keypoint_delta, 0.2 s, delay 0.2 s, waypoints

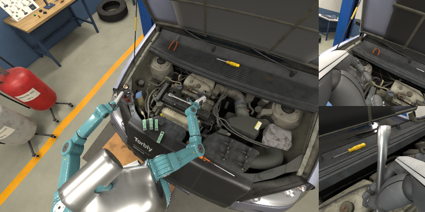R 258 1061 683, -4 43 90, 98 -14 11, 0, tips 12 40 125, 19 47 124, 6 45 62. L -221 839 522, 88 46 14, 12 6 -99, 18, tips 18 -24 107, 17 -70 108, 7 -43 74. Base. Camera 2006, -6 88 48, 100 7 0

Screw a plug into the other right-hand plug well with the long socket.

R465502481496496501504491504t502514495i500491496m500499502 L499500499501500500501500500t500500500i500500500m500499499 B500500501
